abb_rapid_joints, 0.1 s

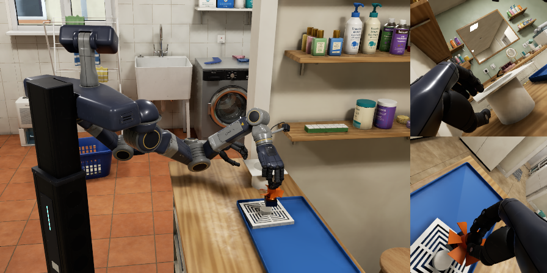R joints 8 61 42 86 -77 -102 40, 376 -553 155, 0 0 -100, -48 -88 0, 16, tips 16 28 125, 24 59 125, 6 61 126, -10 43 56, -22 41 51. L joints -17 47 -37 47 -53 25 80, 573 -274 88, 31 -76 -57, -22 53 -82, 32, tips 15 -24 123, 21 -70 125, 4 -72 125, -12 -73 122, -27 -75 109. Torso joints 548. Base. Camera -729 -1178 815, 71 60 -37, 65 -76 2
T_ROB_R: MoveAbsJ [7.7,60.7,42.0,86.4,-77.3,-102.0,40.0], vmax, fine, tool0;
T_ROB_R: g_MoveTo 16.2;
T_ROB_R: Set_thumb [16.1,28.5,124.7];
T_ROB_R: Set_index [23.9,58.8,125.0];
T_ROB_R: Set_middle [5.5,60.6,125.6];
T_ROB_R: Set_ring [-10.1,42.6,56.0];
T_ROB_R: Set_little [-21.8,41.4,50.9];
T_ROB_L: MoveAbsJ [-16.7,46.6,-37.5,47.3,-53.1,24.5,79.5], vmax, fine, tool0;
T_ROB_L: g_MoveTo 31.9;
T_ROB_L: Set_thumb [15.2,-24.3,123.5];
T_ROB_L: Set_index [20.9,-70.2,124.9];
T_ROB_L: Set_middle [3.9,-72.1,124.8];
T_ROB_L: Set_ring [-12.4,-72.6,121.6];
T_ROB_L: Set_little [-27.2,-74.7,109.0];
Set_torso [547.8];
Set_base [0.0,0.0,0.0];

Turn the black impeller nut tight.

T_ROB_R: MoveAbsJ [3.8,60.4,40.6,89.4,-72.8,-100.8,30.9], vmax, fine, tool0;
T_ROB_R: g_MoveTo 1.8;
T_ROB_R: Set_thumb [17.5,48.3,118.6];
T_ROB_R: Set_index [22.3,50.4,121.9];
T_ROB_R: Set_middle [5.6,50.1,121.0];
T_ROB_R: Set_ring [-10.3,42.9,55.9];
T_ROB_R: Set_little [-21.4,41.4,50.8];
T_ROB_L: MoveAbsJ [-19.9,48.3,-34.8,43.2,-51.3,25.1,76.4], vmax, fine, tool0;
T_ROB_L: g_MoveTo 34.8;
T_ROB_L: Set_thumb [15.2,-21.6,124.3];
T_ROB_L: Set_index [20.9,-71.9,125.8];
T_ROB_L: Set_middle [3.8,-72.6,125.7];
T_ROB_L: Set_ring [-12.4,-72.7,121.7];
T_ROB_L: Set_little [-27.2,-74.5,109.0];
Set_torso [548.9];
Set_base [-0.1,-0.1,0.0];
